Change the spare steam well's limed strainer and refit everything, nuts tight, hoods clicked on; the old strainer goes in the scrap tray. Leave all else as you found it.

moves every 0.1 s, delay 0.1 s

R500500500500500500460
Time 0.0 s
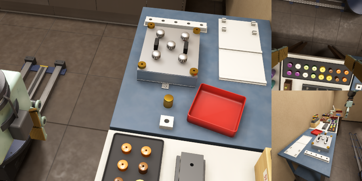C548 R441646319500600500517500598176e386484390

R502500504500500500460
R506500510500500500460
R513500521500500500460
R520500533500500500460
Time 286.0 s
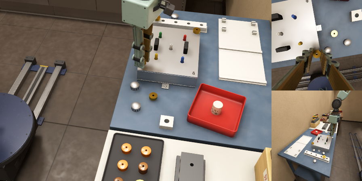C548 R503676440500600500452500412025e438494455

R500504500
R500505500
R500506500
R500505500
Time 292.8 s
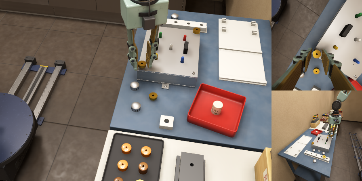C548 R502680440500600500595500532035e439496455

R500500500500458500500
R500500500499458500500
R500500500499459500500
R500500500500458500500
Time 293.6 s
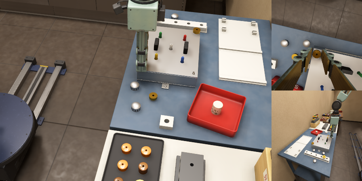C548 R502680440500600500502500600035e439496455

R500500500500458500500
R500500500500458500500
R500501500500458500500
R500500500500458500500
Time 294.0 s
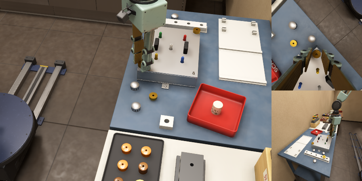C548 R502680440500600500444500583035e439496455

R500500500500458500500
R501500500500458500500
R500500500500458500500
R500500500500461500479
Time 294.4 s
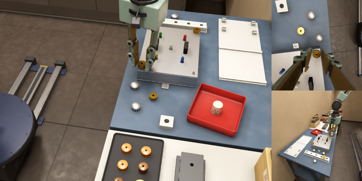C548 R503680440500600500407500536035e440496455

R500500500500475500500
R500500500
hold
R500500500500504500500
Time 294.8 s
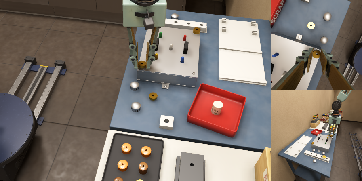C548 R503680440500600500400500498025e440496455

R500500500500517500500
R500500500500532500500
R500500500500541500500
R500500500500542500500
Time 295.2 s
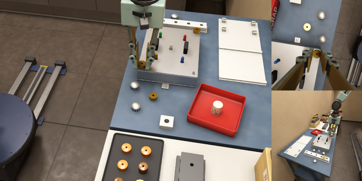C548 R503680440500600500402500522025e440496455

R500500500500542500500
R500500500500542500500
R500500500500542500500
R500500500500542500500
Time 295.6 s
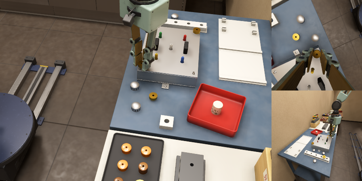C548 R503680440500600500439500579025e440496455

R500500500500542500500
R500500500500542500500
R500500500500541500500
R500500500500542500500
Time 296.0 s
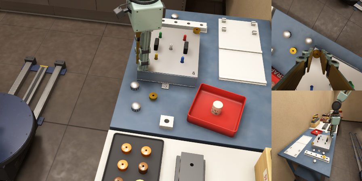C548 R503680440500600500488500599025e440496455

R500500500500542500500
R500500500500542500500
R500500500500541500500
R500500500500542500500
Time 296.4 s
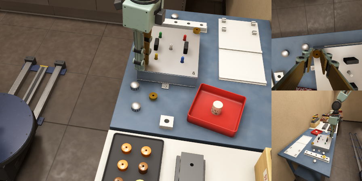C548 R503680440500600500554500584025e440496455

R500500500500542500500
R500500500500542500500
R500500500500542500500
R500500500500542500500
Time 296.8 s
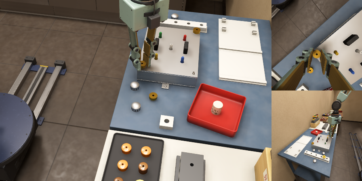C548 R503680440500600500589500545025e440496455

R500500500500541500500
R500500500500541500500
R500500500500542500500
R500500500500542499500
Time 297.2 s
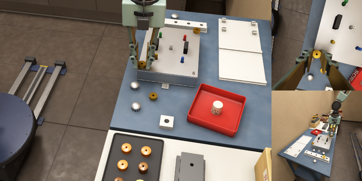C548 R503680440500600500599500486025e440497455

R500500500500542499500
R500500500500542500500
R500500500500542500500
R500500500500542499500
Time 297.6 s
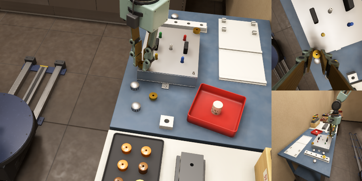C548 R503680440499600500567500426025e440497455

R500500500500542499500
R500500500500542500500
R500500500500536500500
R500500500500521500500
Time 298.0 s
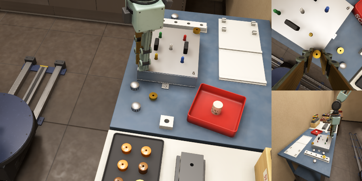C548 R503680440500600500520500402025e440497455

R500500500500507500500
hold
hold
R500500500500500500510
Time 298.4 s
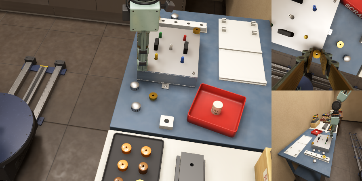C548 R503680440500600500501500400025e440497455

hold
hold
hold
hold
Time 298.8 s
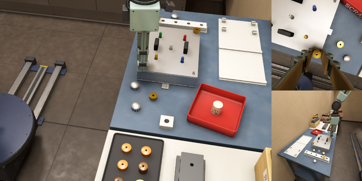C548 R503680440500600500501500400035e440497455

hold
R500500500500495500500
R500500500500480500500
R500500500500465500500
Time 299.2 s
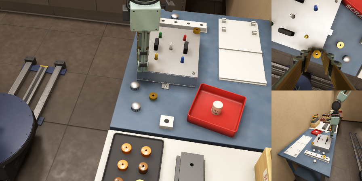C548 R503680440500600500507500400035e440497455

R500500500500459500500
R500500500500458500500
R500500500500458500500
R500500500500458500500
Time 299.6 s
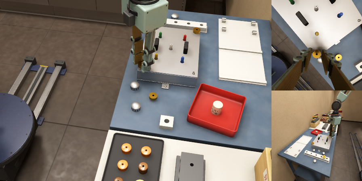C548 R503680440500600500561500421035e440497455

R500500500500458500500
R500500500500459500500
R500500500500458500500
R500500500500458500500
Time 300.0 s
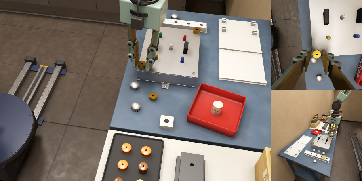C548 R503680440500600500596500470035e440497455

R500500500500458500500
R500500500500459500500
R500500500500459500500
R500500500500458500500
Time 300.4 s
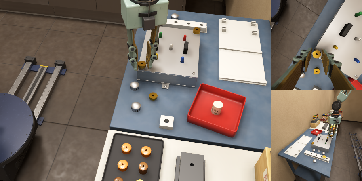C548 R503680440500600500595500531035e440497455

R500499500500458500500
R500499500500458500500
R500500500500458500500
R500501500500459500500
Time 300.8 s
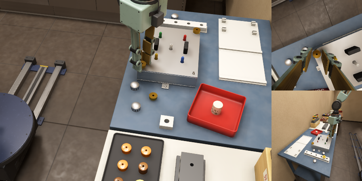C548 R503680440500600500560500580035e440496455

R500500500500459500500
R500500500500458500500
R500500500500458500500
R500500500500458500500
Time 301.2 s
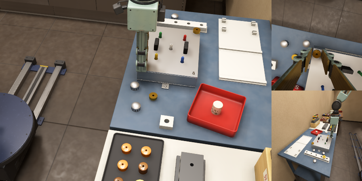C548 R503680440500600500496500600035e440497455

R500500500500458500500
R500500500500458500500
R500500500499458500500
R500500500499459500500
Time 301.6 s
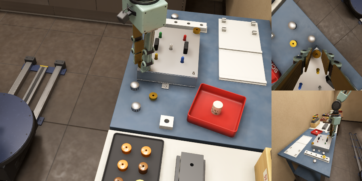C548 R502680440500600500439500579035e440496455

R500500500500459500500
R500500500500458500500
R500500500500458500500
R500500500500458500500
